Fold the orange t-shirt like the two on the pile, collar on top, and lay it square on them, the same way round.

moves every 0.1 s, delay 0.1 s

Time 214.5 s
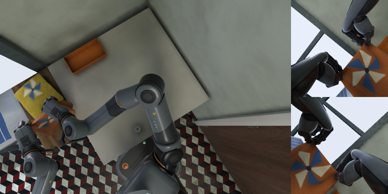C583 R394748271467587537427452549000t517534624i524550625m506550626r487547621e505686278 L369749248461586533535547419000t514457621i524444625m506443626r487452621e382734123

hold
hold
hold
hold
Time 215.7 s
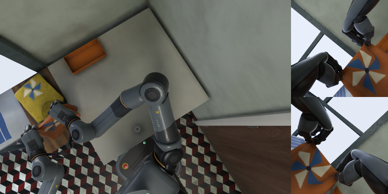C583 R400749267467587537427451548000t517534624i524550625m506550626r487547621e508686279 L376751243460586532537547420000t514457621i524444625m506443626r487452621e383735120

R505511499e500502501 L506511499
R500511503500499499500e497502501 L500512503
R495510506e495504502 L494510506
R492508508e494505502 L491507508
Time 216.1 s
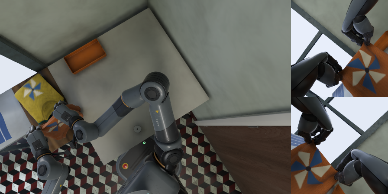C583 R402754267467587537426452547000t517534624i524550625m506550626r487547621e508687280 L378756243460586531537546420000t514457621i524444625m506443626r487452621e383737121

R490505510500500501500e494504501 L490505510
R489501511 L489502510501500500500
R488501511 L488500511501500501500
R488501511501500501500 L487500511
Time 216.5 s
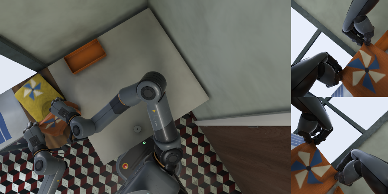C583 R397756272466587537426451547000t517534624i524550625m506550626r487547621e506689281 L373758247460586532537547420000t514457621i524444625m506443626r487452621e382739124

R488500512 L487500512501500501500
R488501512 L488501512
R487501512501499501500 L488501511
R487501512e493503499 L487501511501500501500e498501509
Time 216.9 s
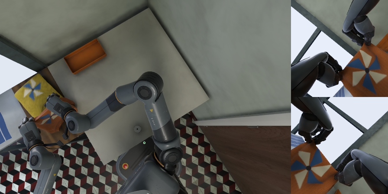C583 R391757277466586538427450547000t517534624i524550625m506550626r487547621e503691281 L368758253459585532537548420000t514457621i524444625m506443626r487452621e381741128

R488502512e493502498 L487502512e499501510
R488502512e493504499 L487502512e499502511
R488503512501500501500e493505500 L487502511e499503510
R488503512 L488503511501500501500e500505509
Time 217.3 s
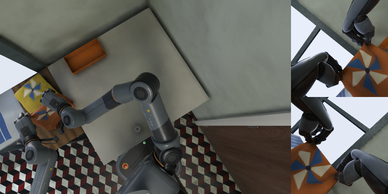C583 R386758283465585538427449546000t517534624i524550625m506550626r487547621e500693281 L362759258458585533537548421000t514457621i524444625m506443626r487452621e381741133

R489504511 L489505511e500505509
R489507510501500501500 L489508510501499501500e500505509
R489510510 L488510510
R489511510501500501500 L489510510501500501500
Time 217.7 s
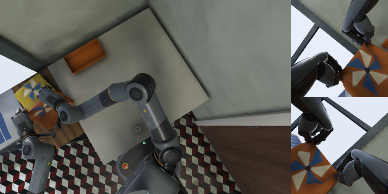C583 R381760287464585539428448545000t517534624i524550625m506550626r487547621e496696281 L357762263457584533537550421000t514457621i524444625m506443626r487452621e381743137

R490513510 L489512509501500501500
R490513509501499501500 L489513509502500502500
R490512509501499502500 L489513509
R490512509501500502500 L490513509
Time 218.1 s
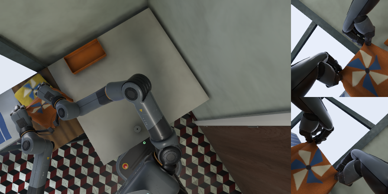C583 R376766292463584540428447545000t517534624i524550625m506550626r487547621e492701282 L352767268456583535536552422000t514457621i524444625m506443626r487452621e381747141

R490512509 L490512509
R490511509e490509498 L490511508501500501500
R490511508501500501500e490509498 L490511508
R491510508e492510499 L491511508
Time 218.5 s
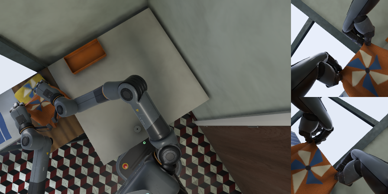C583 R371771296462583541429445544000t517534624i524550625m506550626r487547621e488706282 L347773272455582536535553423000t514457621i524444625m506443626r487452621e382751145

R495507505 L494507505
hold
hold
R501499499i498474486
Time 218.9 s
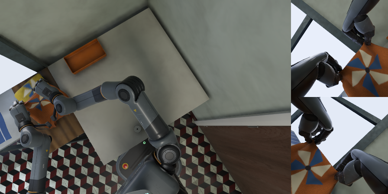C583 R369773298461582541429445544000t517534624i524550625m506550626r487547621e486709282 L345775274455582536535553423000t514457621i524444625m506443626r487452621e383752147

hold
L500500500
hold
hold
